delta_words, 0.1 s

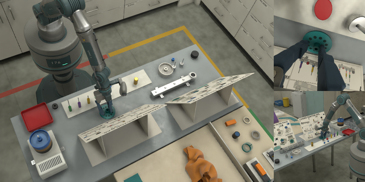R -28 1422 692, 18 92 -34, 89 0 45, 34. Base. Camera 1444, 8 86 50, 100 -9 0

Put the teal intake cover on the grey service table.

R right 3 up 2 away 1 B500500500
